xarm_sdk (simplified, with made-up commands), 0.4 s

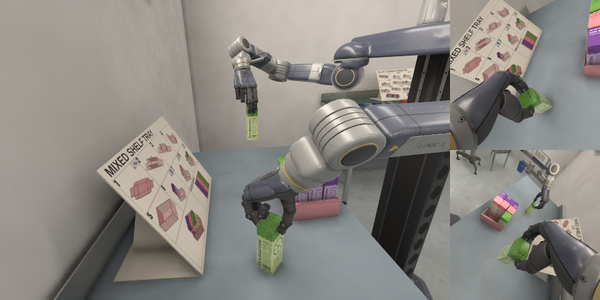R 498 -263 1142, 0 0 -100, 32 95 0, 43, tips 16 15 124, 24 73 125, 7 72 126, -11 43 56, -22 42 51. L 681 136 996, 0 0 -100, -43 90 0, 34, tips 15 -21 124, 24 -71 126, 6 -70 125, -10 -40 63, -21 -39 57. Base. Camera 877 426 1293, -34 -87 -37, -92 39 -7
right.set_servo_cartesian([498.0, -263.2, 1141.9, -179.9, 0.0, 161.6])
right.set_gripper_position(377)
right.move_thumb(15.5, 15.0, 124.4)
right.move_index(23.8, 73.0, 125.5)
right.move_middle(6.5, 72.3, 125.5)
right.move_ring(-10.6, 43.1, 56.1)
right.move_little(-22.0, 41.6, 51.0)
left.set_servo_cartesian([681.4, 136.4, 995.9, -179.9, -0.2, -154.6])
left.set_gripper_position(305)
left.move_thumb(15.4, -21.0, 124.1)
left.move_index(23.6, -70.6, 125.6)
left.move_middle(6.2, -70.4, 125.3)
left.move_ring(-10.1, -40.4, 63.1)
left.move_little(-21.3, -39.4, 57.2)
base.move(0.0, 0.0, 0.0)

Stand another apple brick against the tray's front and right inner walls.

right.set_servo_cartesian([497.8, -263.1, 1142.6, -179.9, 0.0, 161.6])
right.set_gripper_position(247)
right.move_thumb(16.6, 28.0, 123.2)
right.move_index(22.7, 66.9, 125.1)
right.move_middle(6.2, 66.2, 124.2)
right.move_ring(-10.8, 43.4, 56.0)
right.move_little(-21.3, 40.8, 51.7)
left.set_servo_cartesian([668.1, 127.3, 1046.8, -180.1, -0.4, -152.7])
left.set_gripper_position(174)
left.move_thumb(15.5, -32.0, 122.1)
left.move_index(23.0, -65.3, 124.8)
left.move_middle(6.2, -64.3, 124.0)
left.move_ring(-10.1, -40.3, 59.2)
left.move_little(-20.9, -39.4, 54.3)
